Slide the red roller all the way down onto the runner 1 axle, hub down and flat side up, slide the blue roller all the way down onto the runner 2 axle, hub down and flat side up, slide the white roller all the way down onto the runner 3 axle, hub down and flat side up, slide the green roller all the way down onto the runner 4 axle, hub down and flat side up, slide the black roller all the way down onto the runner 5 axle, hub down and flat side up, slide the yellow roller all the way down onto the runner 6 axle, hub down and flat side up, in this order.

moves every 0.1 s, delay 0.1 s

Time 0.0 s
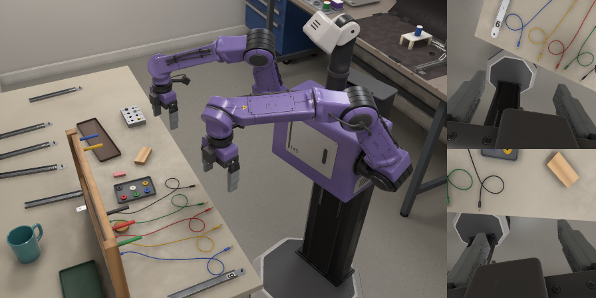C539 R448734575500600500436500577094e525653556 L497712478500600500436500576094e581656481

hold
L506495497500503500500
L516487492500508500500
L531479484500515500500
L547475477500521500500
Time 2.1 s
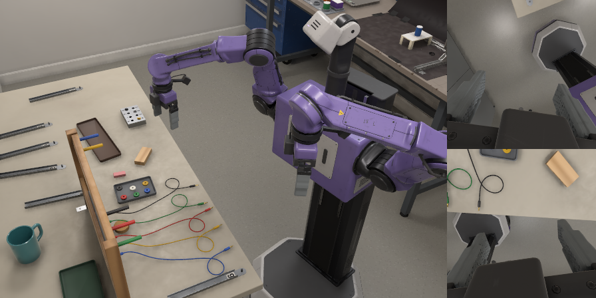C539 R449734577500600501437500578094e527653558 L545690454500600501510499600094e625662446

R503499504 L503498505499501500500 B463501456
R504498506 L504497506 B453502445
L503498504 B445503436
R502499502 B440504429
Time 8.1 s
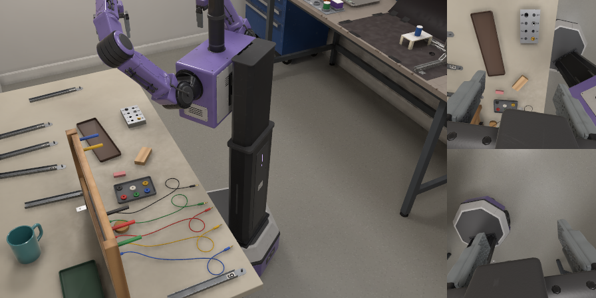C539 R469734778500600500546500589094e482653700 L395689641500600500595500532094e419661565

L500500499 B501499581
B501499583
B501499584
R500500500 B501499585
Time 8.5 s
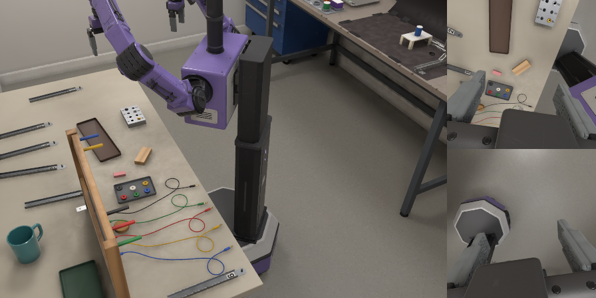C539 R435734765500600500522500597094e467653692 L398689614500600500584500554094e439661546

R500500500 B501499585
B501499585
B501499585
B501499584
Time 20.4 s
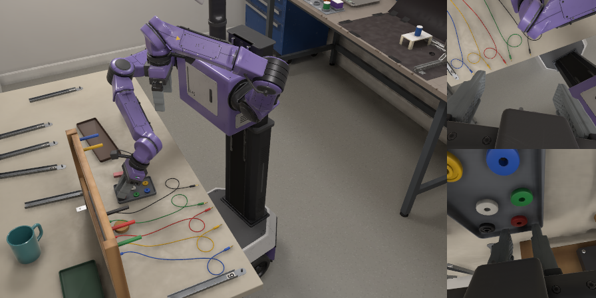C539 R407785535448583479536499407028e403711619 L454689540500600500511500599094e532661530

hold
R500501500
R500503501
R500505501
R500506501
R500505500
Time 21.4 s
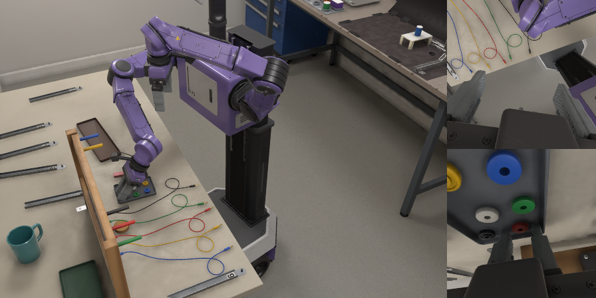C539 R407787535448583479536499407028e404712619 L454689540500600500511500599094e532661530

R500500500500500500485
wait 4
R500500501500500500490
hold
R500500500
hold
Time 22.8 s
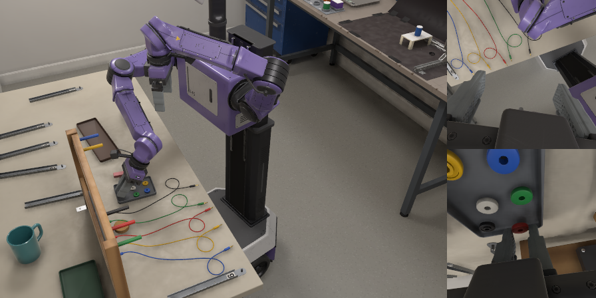C539 R407783535448583479536499407021e403711619 L453689540500600500511500599094e532661530

R478464513500502500500e486479518
R464468522500503500500e478482527
R455483527501503500500e474492532
R456499526501503500500
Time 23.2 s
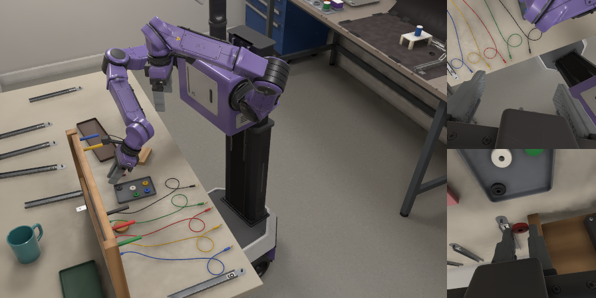C539 R396770542447582480533499406021e396703628 L454689540500600500511500599094e532661530

R467513520
R480518512500502500500
R492516506
R497510502
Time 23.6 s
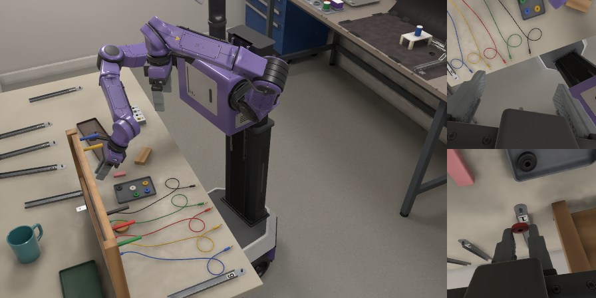C539 R387776547447583482531500405021e392705633 L453689540500600500511500599094e532661530

hold
hold
hold
hold
R487506495
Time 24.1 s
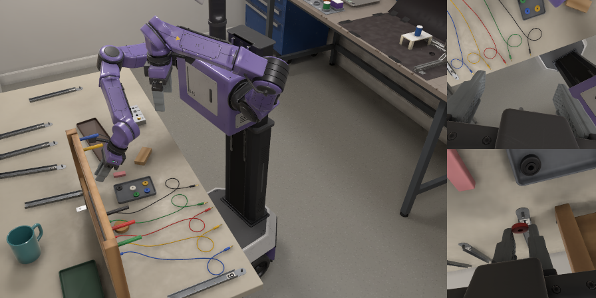C539 R387777547447583482531499405021e392705633 L453689540500600500511500599094e532661530

R475513490e500514496
R472518489e500519495
R479518491e500517497
R489514495
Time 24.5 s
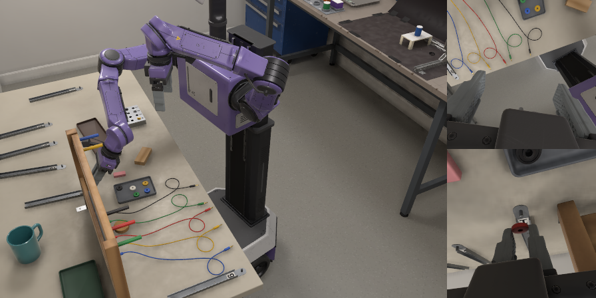C539 R379781544447583483531500405021e392711632 L453689540500600500511500599094e532661530

R497510498
R500506500
R500505500
R500504500
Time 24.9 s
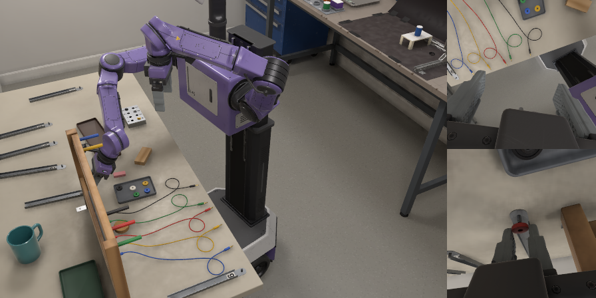C539 R378785543447583482531499405021e392712632 L454689540500600500511500599094e532661530

R500503500
hold
hold
hold
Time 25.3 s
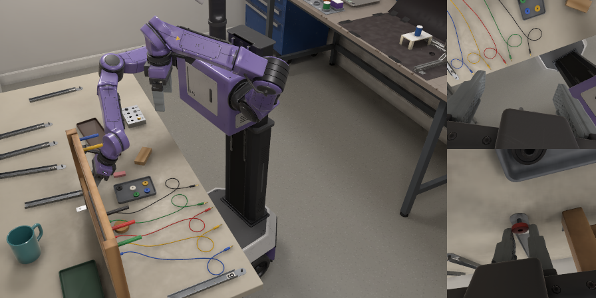C539 R378786543447583482531499405021e392713631 L454689540500600500511500599094e532661530

R500501500
R500504500
R500506500
R500507500
R500505500
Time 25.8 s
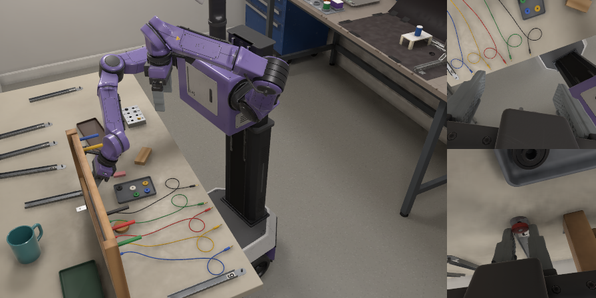C539 R378787543447583482531500405021e392713631 L454689540500600500511500599094e532661530

R500503500
hold
hold
R500502500500500500510
R500502500500500500507
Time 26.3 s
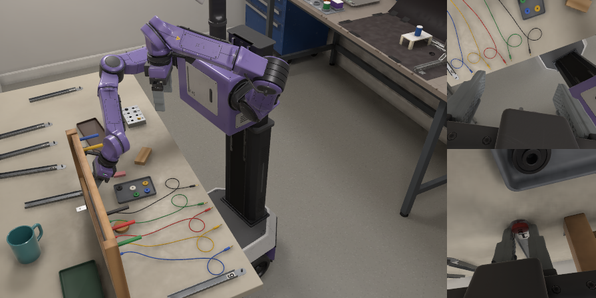C539 R378788543447583482531499405023e392714631 L454689540500600500511500599094e532661530

R500500500
R500492500
R500482501
R501475504498504498500e496490506
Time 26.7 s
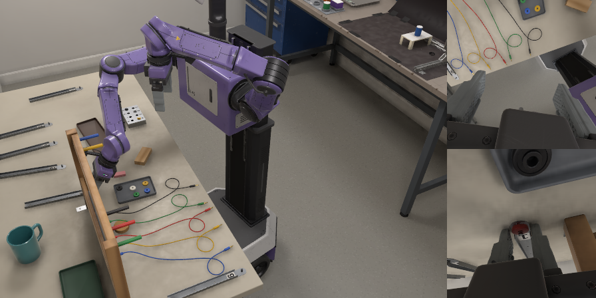C539 R378788543447583482531499405028e392713631 L453689540500600500511500599094e532661530

R504474510496509494500
R511473517493517489500
R518471524491523486500
R528472527490527484500
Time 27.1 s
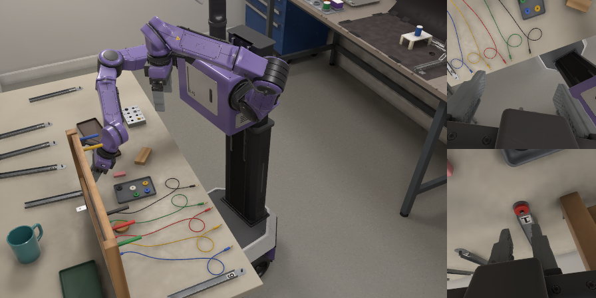C539 R379779546450585483522493403028e390709635 L454689540500600500511500599094e532661530

R536476527491528484500e495478518
R543483522492529484500e499482510
R547488517493529484500e503484503
R550494510495530484500e507485495
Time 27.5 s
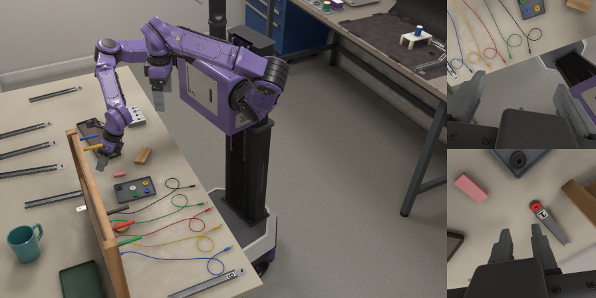C539 R393769556464592487481479404028e389699641 L454689540500600500511500599094e532661530

R552497504496531484500e510488489
R552501497497531484500
R551504491497531485500
R548508483498531486500
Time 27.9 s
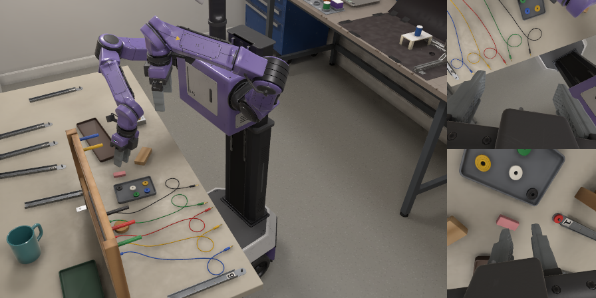C539 R411769557478597493443482420028e393695636 L454689540500600500511500599094e532661530

R545511477499531486500e521506468
R537515474501529487500e521512469
R528518474501527489500e519516472
R518519478501521491500
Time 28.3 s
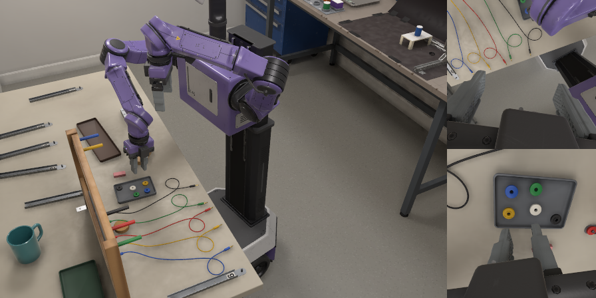C539 R425772550491600498418491443028e399697627 L454689540500600500511500599094e532661530

R510516483501516494500
R505511490500509496500
hold
hold
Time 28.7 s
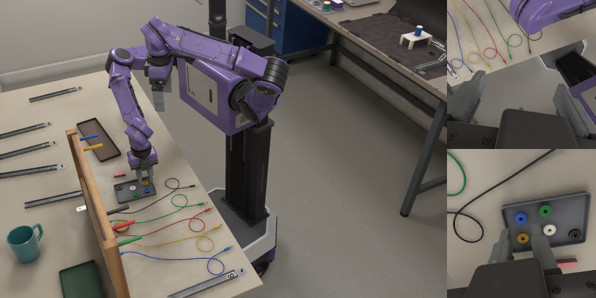C539 R430778544500600500407500463028e404702620 L454689540500600500511500599094e532661530

hold
R499508500500500500500
R499517500
R500522500
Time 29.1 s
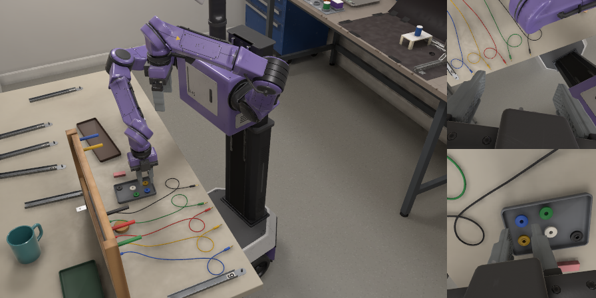C539 R430779544500600500407500464028e404702621 L454689540500600500511500599094e532661530

R500522499
R500518500
R500514500e499510499
R500509500
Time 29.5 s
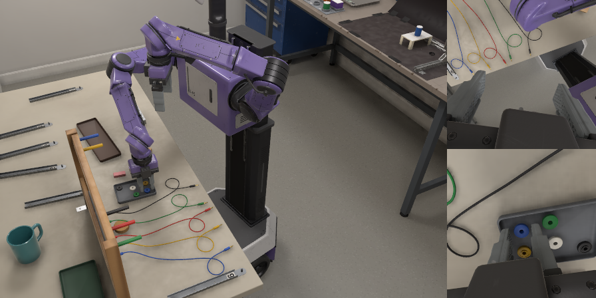C539 R430787543500600500407500464028e404706619 L454689540500600500511500599094e532661530

R500506500
R499504500
hold
hold
